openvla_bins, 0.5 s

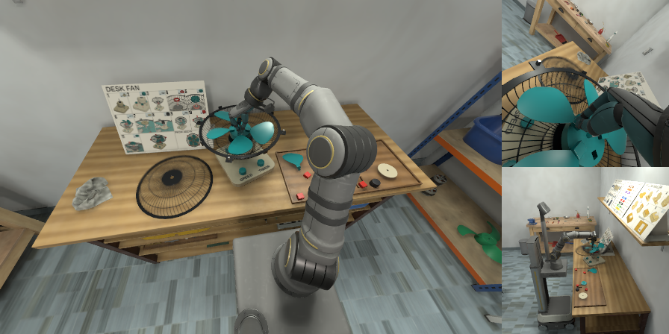R -41 -134 613, 2 64 77, -100 2 2, 0, tips 12 35 104, 14 41 105, 5 37 56. Base. Head -9 53. Camera 607, 0 -61 -79

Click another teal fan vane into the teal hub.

128 120 119 128 128 128 0 128 129 128 128 128 128 128 128 126 128 128 128 128 128
